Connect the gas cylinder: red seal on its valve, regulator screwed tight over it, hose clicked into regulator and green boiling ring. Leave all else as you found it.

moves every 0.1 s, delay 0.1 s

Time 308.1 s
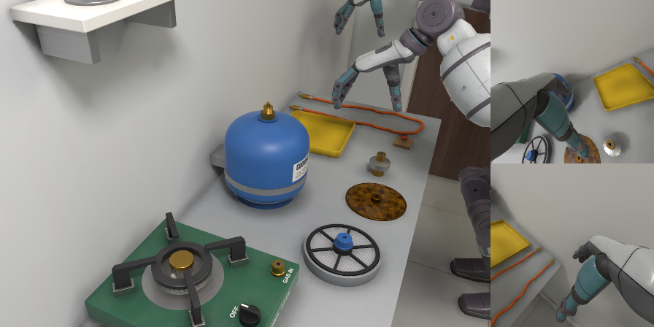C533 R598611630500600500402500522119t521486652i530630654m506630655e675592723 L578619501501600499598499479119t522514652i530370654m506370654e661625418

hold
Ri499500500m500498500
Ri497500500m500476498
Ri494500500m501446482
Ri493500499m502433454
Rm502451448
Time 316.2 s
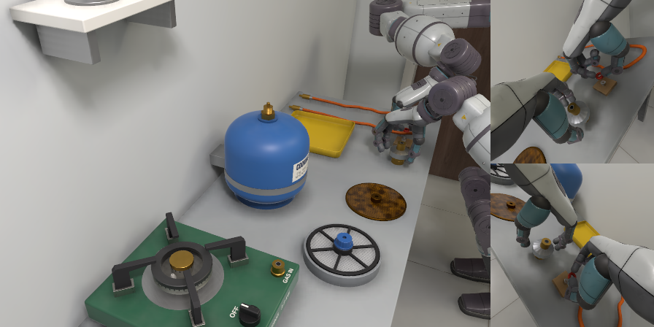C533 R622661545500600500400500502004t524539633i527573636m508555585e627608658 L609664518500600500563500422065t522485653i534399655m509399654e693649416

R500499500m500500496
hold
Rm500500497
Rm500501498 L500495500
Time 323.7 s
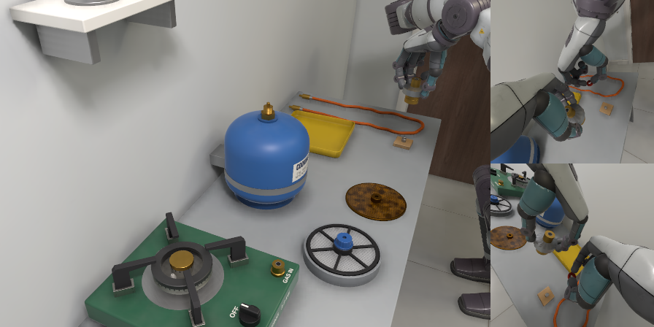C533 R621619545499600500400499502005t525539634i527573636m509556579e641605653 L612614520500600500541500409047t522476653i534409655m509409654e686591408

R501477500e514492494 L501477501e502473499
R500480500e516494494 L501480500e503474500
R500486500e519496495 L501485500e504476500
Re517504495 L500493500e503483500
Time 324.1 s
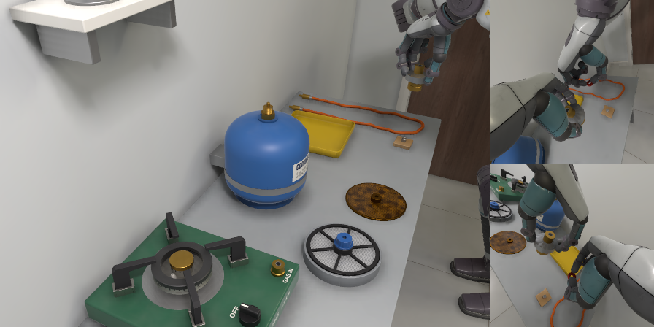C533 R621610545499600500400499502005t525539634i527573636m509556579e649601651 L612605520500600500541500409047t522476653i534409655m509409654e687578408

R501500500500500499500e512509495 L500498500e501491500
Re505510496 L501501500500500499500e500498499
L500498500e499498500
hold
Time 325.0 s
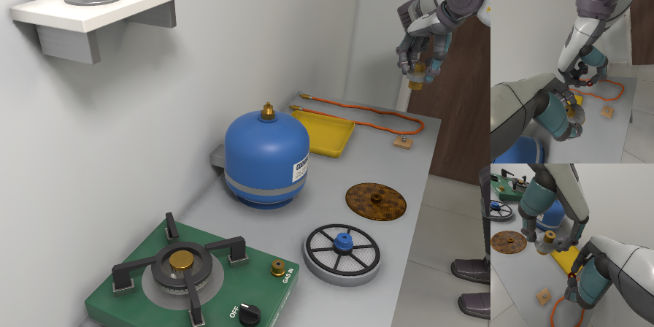C533 R622610545500600500400500502005t525539634i527573636m509556579e652604649 L612605520501600500541500409047t522476653i534409655m509409654e687576408

B499510499
B498513498
B498516498
B498519497
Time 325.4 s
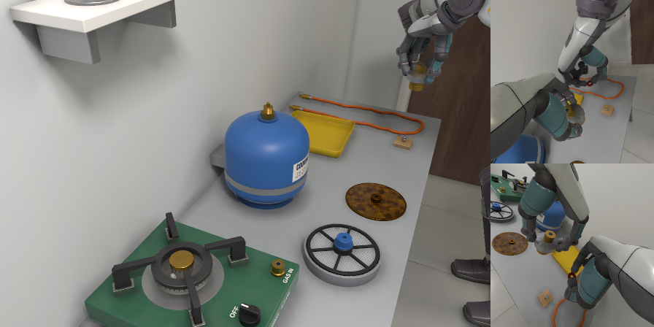C533 R621610542500600500400500502005t525539634i527573636m509556579e652604646 L612605517501600500541500409047t522476653i534409655m509409654e686576405

B498522497
B497525497
B497528497
B497530496
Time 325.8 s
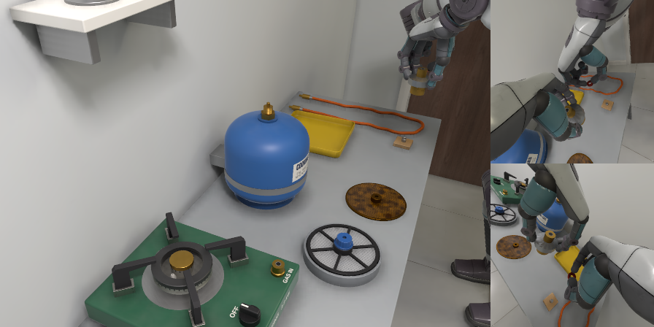C533 R620610535500600500400500503005t525539634i527573636m509556579e652604639 L611605510501600500540499408047t522476653i534409655m509409654e684576397

B496533496
B496535495
B496537495
B496538495
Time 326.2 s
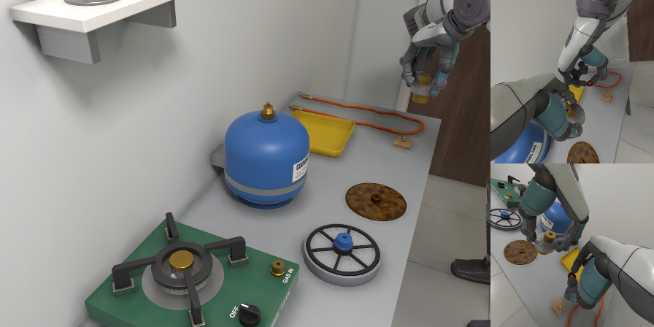C533 R618610523500600500400500504005t525539634i527573636m509556579e651604627 L609605498501600500539500408047t522476653i534409655m509409654e681576385

B496539495
B496540495
B495542495
B495543495
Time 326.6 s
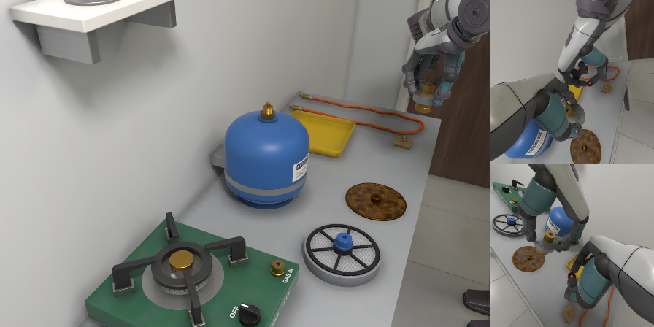C533 R616610508500600500400500505005t525539634i527573636m509556579e650604609 L606605483501600500537500407047t522476653i534409655m509409654e676576366

B495543494
B495543494
B495543494
B496542495
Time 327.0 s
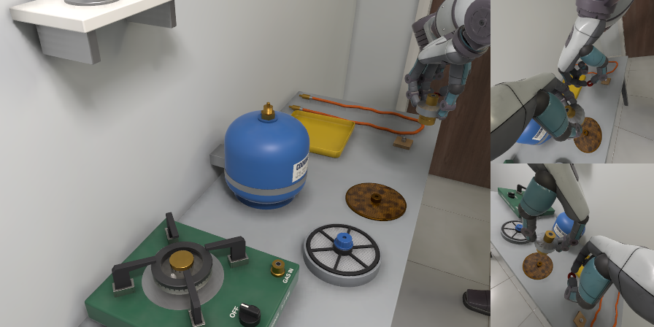C533 R613610492500600500400500507005t525539634i527573636m509556579e649604593 L603605467501600500536500407047t522476653i534409655m509409654e671576350

B496542495
B496541495
B495540495
B495539495
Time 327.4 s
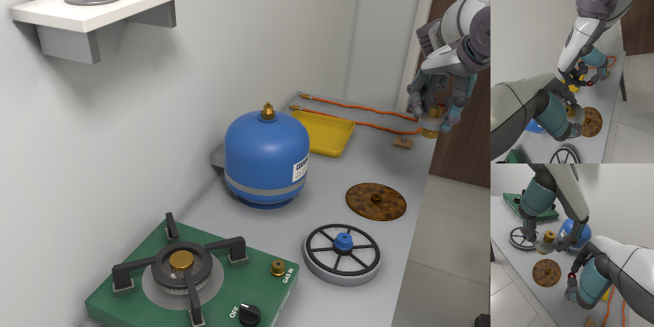C533 R610610478500600500400500508005t525539634i527573636m509556579e647604578 L599605453501600500534500406047t522476653i534409655m509409654e666576335

Rt501510495i501492496 B496537495
B496535495
B496533496
B497531496
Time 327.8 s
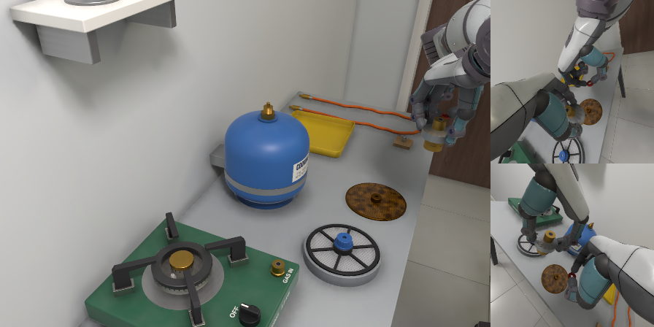C533 R608610466500600500400500510005t525539634i527573636m509556579e647604568 L597605442501600500533500406047t522476653i534409655m509409654e662576325

B497529496
B497526497
B497523497
B498520497
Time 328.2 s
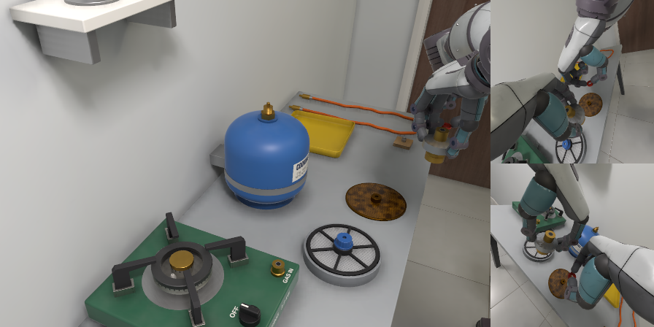C533 R605610455500600500401500511005t525539634i527573636m509556579e645604555 L594605430501600500532500405047t522476653i534409655m509409654e658576312

B498518497
B498514498
B499511499
B499508500
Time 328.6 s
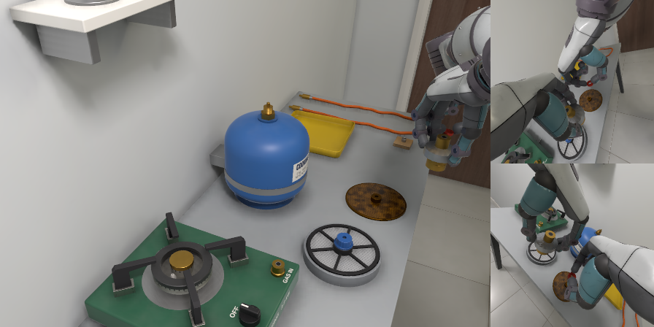C533 R604610450500600500401500511005t525539634i527573636m509556579e645604551 L592605425501600500532500405047t522476653i534409655m509409654e656576307

hold
hold
hold
hold
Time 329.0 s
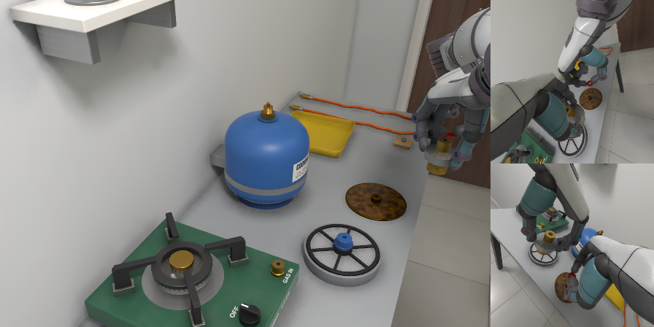C533 R604610448500600500401500511005t525539634i527573636m509556579e644604549 L592605423501600500532500405047t522476653i534409655m509409654e656576305

hold
hold
R480498509500501500500e491473519 L481495502500497500500e488521514
R460496520500502500500e484445535 L462491505500495500500e475530525
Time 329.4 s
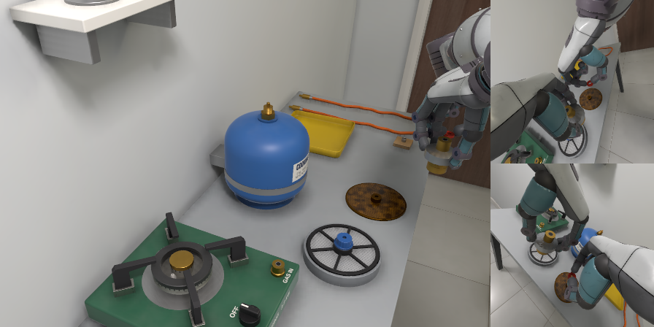C533 R604610448500600500401500511005t525539634i527573636m509556579e644604549 L592605424501600500532500405047t522476653i534409655m509409654e656576305

R443494529500504500500e485436539 L447488508500493500500e465529532
R441495530499504500500e493457528 L443488509500493500500
R441494529499504500500e499477518 L444487508500492500500
R443494528499503500500e500487511 L446487507500492501500
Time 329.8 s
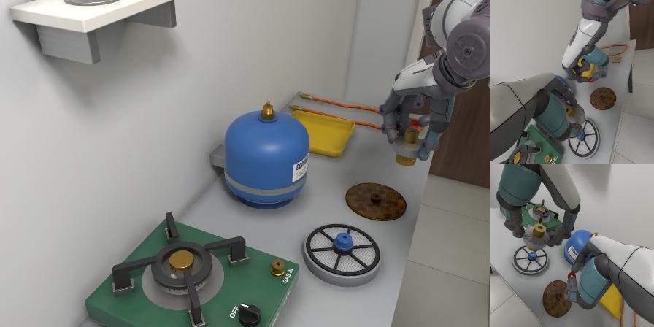C533 R585608457500600501401500516005t525539634i527573636m509556579e639584561 L574602426501600500539500408047t522476653i534409655m509409654e644586316

R442493528499503501500e499487507 L447487507500493502500
R442494528500503501500e498488504 L448490507500493501500
R443495528500503501500e497488501 L449492507499494501500
R445497527499503501500e496490499 L450495507499494501500
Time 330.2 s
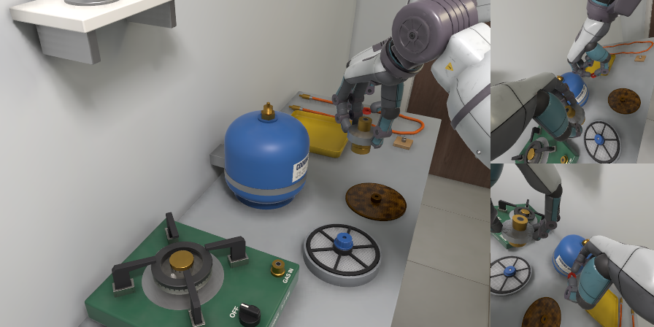C533 R559605469501600501402501520005t525539634i527573636m509556579e638577563 L551597429502600500549500413047t522476653i534409655m509409654e628590332

R447498526499503502500e495491498 L452497507500494501500
R449497525500503502500e494491495 L453496506500494501500
R450497524e493490492 L453496506500495502500
R451499524500502501500e492490490 L452496506500495502500
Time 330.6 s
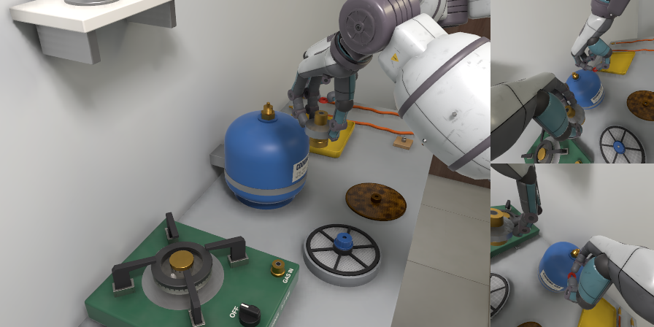C533 R541605478501600500403501524005t525539634i527573636m509556579e636574562 L534596431502600500555499417047t522476653i534409655m509409654e620591341

R452499523500503501500e492490489 L455498506500495501500
R454499522e491491487 L458497505500495501500
R464499518500502502500t500510495e493493489 L468497504500496502500
R475499512 L478497503500497502500
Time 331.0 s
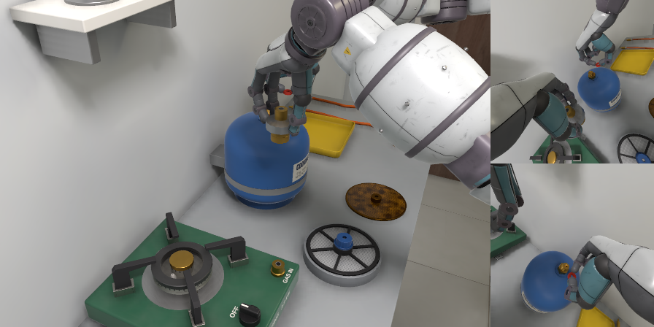C533 R520604488501600500404501527005t525539634i527573636m509556579e632569556 L514596433502600500561499421047t522476653i534409655m509409654e609588354

R487498507 L490497501
hold
L500499499
hold
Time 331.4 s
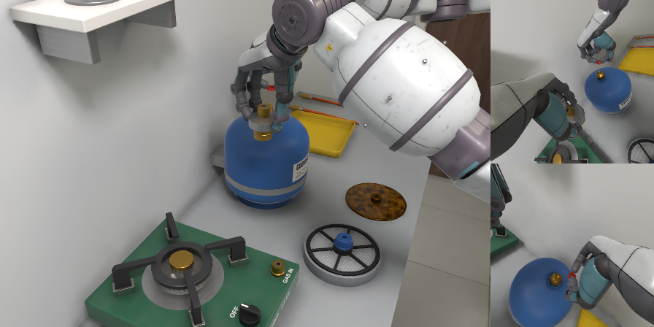C533 R515604491500600500404500528004t524539634i527573636m509556579e631568555 L510595434500600500562500422047t522476653i534409655m509409654e608587356

hold
hold
hold
hold
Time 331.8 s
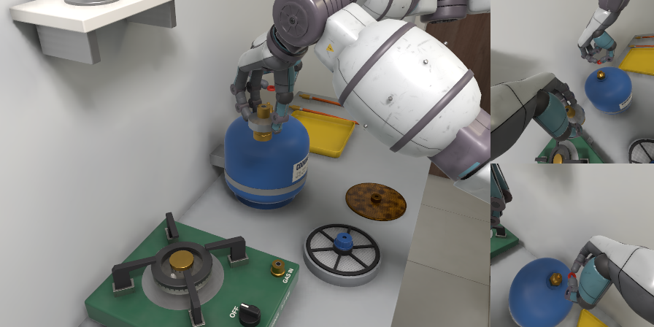C533 R515604491500600500404500528004t524539634i527573636m509556579e631569555 L510595434500600500562500422047t522476653i534409655m509409654e608587356

R497505491
R495510483
R495513482 L500500500
R497511491
R499509497
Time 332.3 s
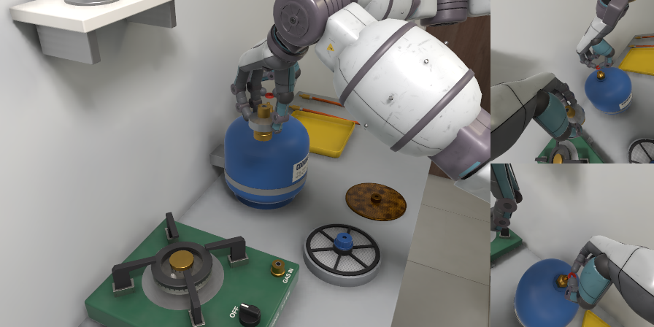C533 R514607486500600500404500528004t524539634i527573636m509556579e630570551 L510595434500600500562500422047t522476653i534409655m509409654e608587356

R500507500
R500504501
hold
R500501500
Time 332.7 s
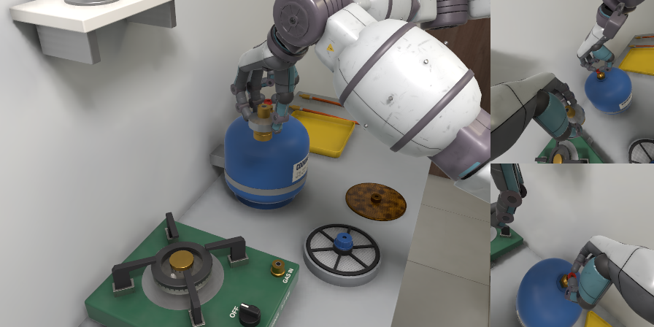C533 R513610485500600500404500528004t524539634i527573636m509556579e630571550 L510595434500600500562500422047t522476653i534409655m509409654e608587356

hold
hold
R500504500
R500508500
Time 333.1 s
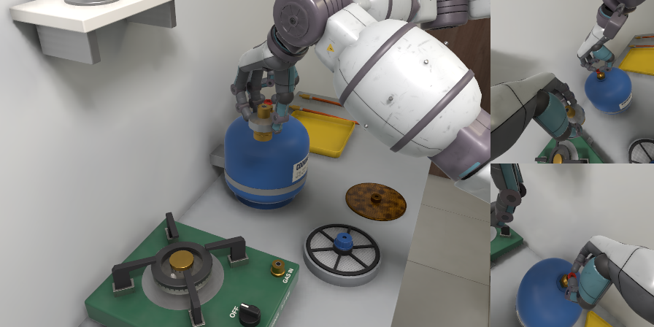C533 R513610485500600500404499528004t524539634i527573636m509556579e630571550 L510595434500600500562500422047t522476653i534409655m509409654e608587356

R501511500
R500515500
R500516500e501504500
R500518500
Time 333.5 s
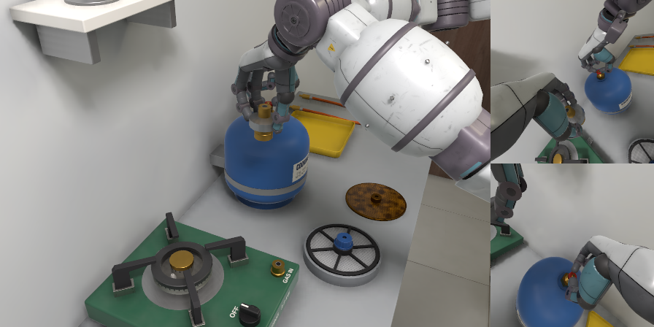C533 R513613485499600500404499528005t524539633i527573635m509556579e630573550 L510595434500600500562500422047t522476653i534409655m509409654e608587356

R500516500t501509497
R500517500
R500517500
Rt501508499i501492498
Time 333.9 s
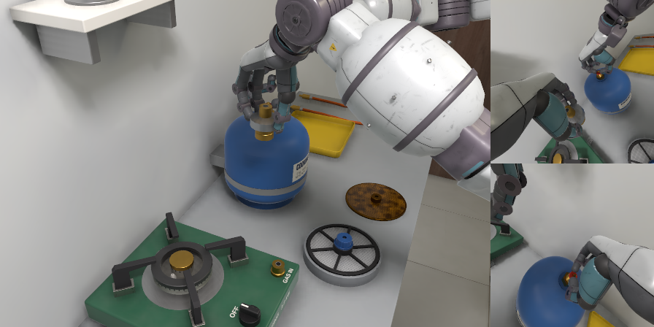C533 R513614485498600500404499528005t523539632i527574634m509556579e630573550 L511595434500600500562500422047t522476653i534409655m509409654e609587356

Rt501505500i500494500m500500501
Rt501504500i500495500m500499503
Rm500499505
R500513500t500502500i500497500m500500501
R500505500t500501500i500499500m500501497
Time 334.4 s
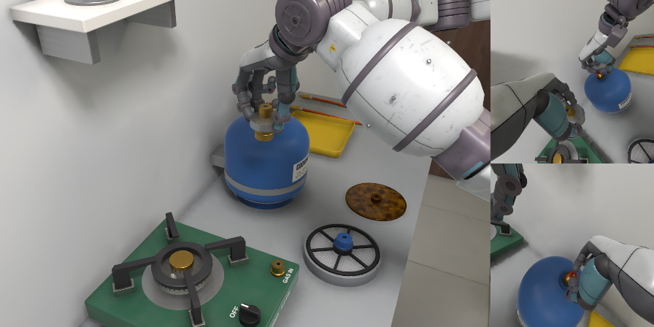C533 R513614485498600500404499528004t523539631i527574634m509555583e630573550 L510595434500600500562500422047t522476653i534409655m509409654e609587356

R500500500t500499500i500501500
R500496500
R500491500t500498500i500502500
R500486500
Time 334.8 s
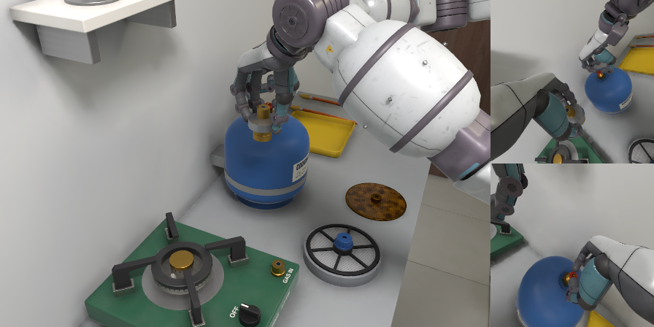C533 R513613485500600500404500528006t523538631i527575634m509556579e630573550 L510595434500600500562500422047t522476653i534409655m509409654e608587356

R503484504500500501500t500495500i499506500m500500502
R507483511500498503500t501492501i499510501m500499507
R513485523501496506500t501491501i498511501m500500507e514498534 L500501502500498500500
R519489535501494509500t501494501m500500507e524504550 L501500507500496500500
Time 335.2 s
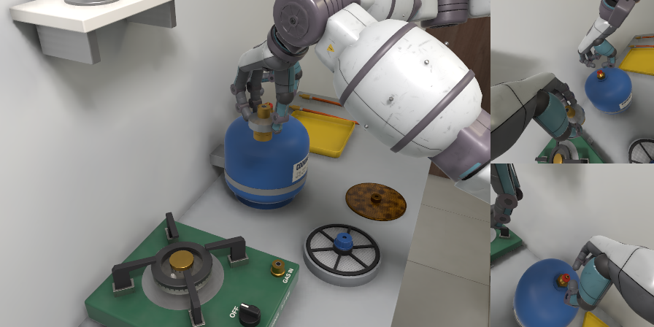C533 R515606488497600500403497526017t523532632i526583634m509555583e631571553 L510595434500600500563500422047t522476653i534409655m509409654e608587356

R525495545501493511500t500498501i499504501m500500507e535510560 L502499513500492500500
R529501551501492512500m500499506e544516563 L502498520499488500500
R529504551501492513500e550516561 L502497525500484500500
R529511550501491514500e555518557 L503499528500482500500
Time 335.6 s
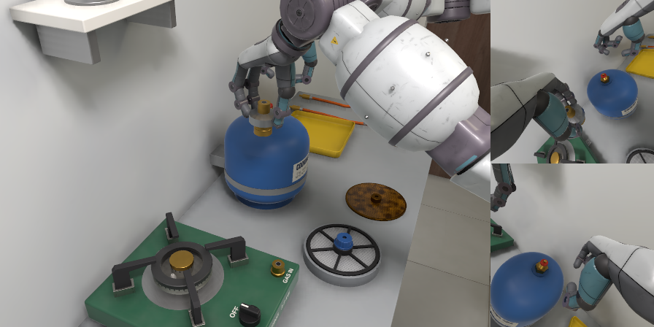C533 R525604508478598502404478515023t524528633i525588635m509554592e648575580 L510594441500600500574500433047t522476653i534409655m509409654e607588359

R528518549501491514500m500500501e559520553 L503501528500480500500
R528521549501490515500e563520548 L503499529500480500500
R527524547501490514500e563519542 L503499529500480500500
R525523545501491514500e561517535 L503498529500481500500
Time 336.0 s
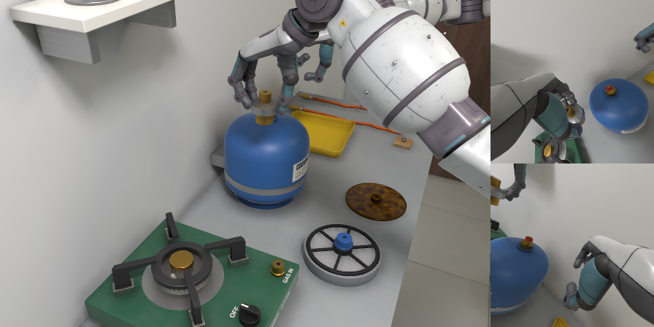C533 R534610525461592500408461503023t524528633i525588635m508554593e666581596 L511595450500600500588500453047t522476653i534409655m509409654e606590364

R521520538500493512500e551514526 L503499529499481500500
R515515527500495509500 L502499529499481500500
R508509515500496505500 L502500528500482500500
R503504506500498502500 L502501528500484500500
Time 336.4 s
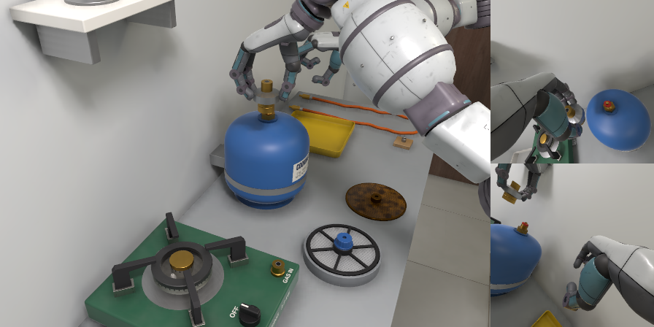C533 R541617539448585497415448495023t524528633i525588635m508554593e686587607 L512594462500600500598500478047t522476653i534409655m509409654e602591375

L502502527499488500500
L502503526499493500500
L502504521
L502504515
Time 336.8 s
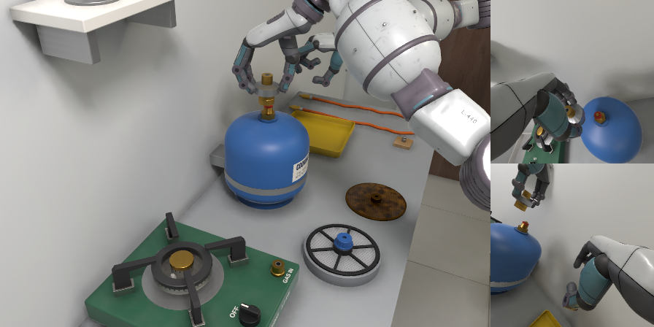C533 R541617539447585496416447494023t524528633i525588635m508554593e689587608 L513596473501600500600499493047t522476653i534409655m509409654e599591387

L501501508500500501500
hold
hold
L501500500
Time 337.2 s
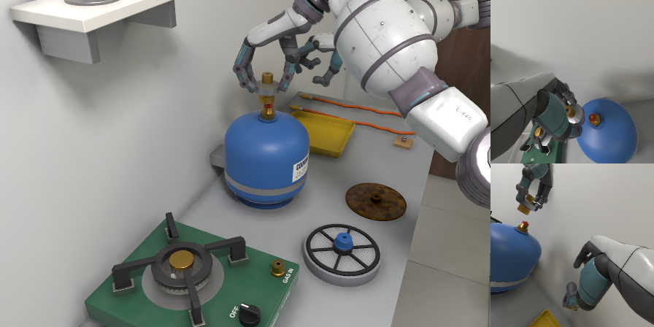C533 R541617539447585496416447494023t524528633i525588635m508554593e689587608 L513596476500600500600500493047t522476653i534409655m509409654e599592390

hold
hold
L500499500
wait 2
L501502508
L503504516
